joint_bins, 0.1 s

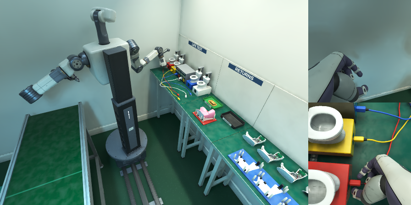R joints 30 18 77 88 -40 -96 136, 225 -743 42, 25 -63 -74, -70 42 -58, 12, tips 14 28 124, 15 66 125, 7 44 69, -10 41 62, -21 39 57. L joints -9 69 -12 131 67 -39 41, 400 202 125, -10 -57 -82, -98 17 0, 12, tips 15 -28 124, 15 -65 125, 6 -44 74, -10 -40 66, -22 -39 59. Torso joints 723. Base. Camera -1088 403 894, 63 -46 -63, -60 -80 -2

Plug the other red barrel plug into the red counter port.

128 124 127 137 127 123 125 32 128 128 128 128 128 128 128 128 128 128 128 130 128 128 128 128 128 128 128 128 128 128 31 128 128 128 128 128 128 128 128 128 128 128 128 128 128 128 128 128 128 128
